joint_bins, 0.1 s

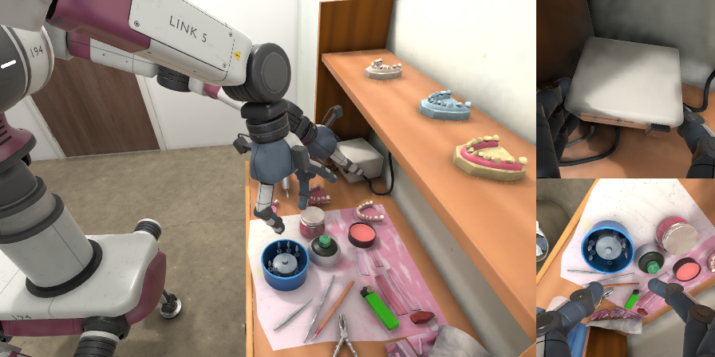R joints 127 11 37 78 -61 -53 -2, 679 -156 136, 18 -11 -98, 64 76 3, 48, tips 0 -34 145, 23 103 129, 0 32 147, -23 103 129. L joints 79 5 98 45 -157 -60 167, 839 129 46, 70 26 -66, 34 -94 0, 104, tips 0 60 146, 23 -61 148, 0 -62 147, -23 -60 148. Torso joints 168. Camera 661 -511 485, -4 79 -61, 100 0 -6

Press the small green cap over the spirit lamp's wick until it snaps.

128 128 128 127 128 128 128 96 128 128 128 128 128 128 128 128 128 128 128 128 127 132 127 138 128 126 129 181 128 128 128 128 128 128 128 128 128 128 128 128 128
